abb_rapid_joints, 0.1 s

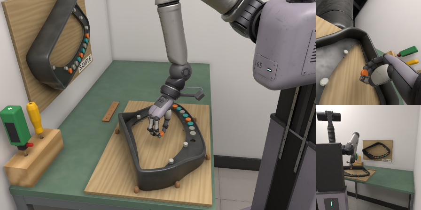R joints 129 13 3 137 -15 42 -21, 377 -119 81, 0 0 -100, 92 39 0, 15, tips 11 25 105, 20 52 105, 5 53 105, -8 36 47. Torso joints 806. Base. Camera 617 556 583, -28 -82 -49, -94 33 -1
MoveAbsJ [128.5,13.3,2.6,137.1,-14.9,41.6,-20.7], vmax, fine, tool0;
g_MoveTo 15.0;
Set_thumb [11.1,24.7,104.9];
Set_index [19.8,51.8,105.1];
Set_middle [5.1,52.7,104.9];
Set_ring [-8.3,35.7,46.6];
Set_torso [805.8];
Set_base [0.0,0.0,0.0];

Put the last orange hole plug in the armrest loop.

MoveAbsJ [126.2,14.0,1.4,140.3,-15.4,46.9,-21.6], vmax, fine, tool0;
g_MoveTo 0.1;
Set_thumb [11.5,32.8,103.1];
Set_index [19.1,48.3,104.1];
Set_middle [5.0,48.5,103.3];
Set_ring [-8.3,35.2,46.9];
